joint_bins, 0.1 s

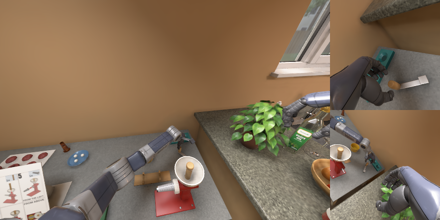R joints 80 100 -44 83 115 -102 -21, 404 -363 506, 0 0 -100, 76 65 0, 42, tips 15 18 124, 21 76 125, 4 75 126, -12 76 122, -28 78 109. L joints -4 57 -53 45 28 -54 24, 658 -45 90, 0 0 -100, -94 34 -1, 43, tips 15 -18 124, 21 -76 125, 4 -76 125, -13 -77 121, -28 -79 109. Torso joints 701. Base. Camera 123 8 723, 84 9 -54, 11 -99 0

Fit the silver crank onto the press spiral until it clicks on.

128 128 128 128 128 128 128 112 128 128 128 128 128 128 128 128 128 128 128 128 128 128 128 127 127 128 125 128 131 128 115 128 128 128 128 128 128 128 128 128 128 128 128 128 128 128 128 128 128 128
